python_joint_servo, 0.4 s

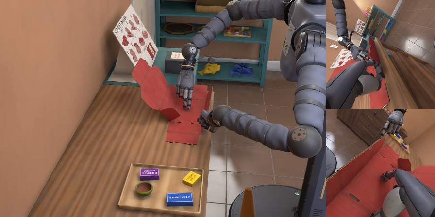R joints 70 41 -101 88 111 -40 -65, 496 -108 815, 6 3 -100, -5 100 2, 96, tips 15 -9 123, 23 105 125, 6 104 125, -10 40 66, -22 39 60. L joints 8 61 -38 119 80 -39 -71, 401 180 838, 40 -13 -91, 3 99 -13, 0, tips 33 -78 95, 29 -110 121, 5 -40 64, -10 -37 59, -22 -38 55. Torso joints 728. Base. Camera 361 1552 1763, 13 -85 -51, -99 -15 0
right.servo_j([1.228, 0.711, -1.760, 1.530, 1.932, -0.689, -1.130])
right.gripper.move(0.096)
right.move_thumb(0.015, -0.009, 0.123)
right.move_index(0.023, 0.105, 0.125)
right.move_middle(0.006, 0.104, 0.125)
right.move_ring(-0.010, 0.040, 0.066)
right.move_little(-0.022, 0.039, 0.060)
left.servo_j([0.142, 1.063, -0.660, 2.071, 1.398, -0.676, -1.237])
left.gripper.move(0.000)
left.move_thumb(0.033, -0.078, 0.095)
left.move_index(0.029, -0.110, 0.121)
left.move_middle(0.005, -0.040, 0.064)
left.move_ring(-0.010, -0.037, 0.059)
left.move_little(-0.022, -0.038, 0.055)
torso.move(0.728)
base.move(0.000, 0.000, 0.000)

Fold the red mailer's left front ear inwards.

right.servo_j([1.219, 0.703, -1.767, 1.513, 1.929, -0.689, -1.130])
right.gripper.move(0.095)
right.move_thumb(0.018, -0.006, 0.124)
right.move_index(0.024, 0.104, 0.125)
right.move_middle(0.005, 0.102, 0.127)
right.move_little(-0.021, 0.039, 0.060)
left.servo_j([0.292, 0.928, -0.703, 1.885, 1.456, -0.817, -1.286])
left.move_index(0.029, -0.109, 0.121)
left.move_ring(-0.009, -0.038, 0.059)
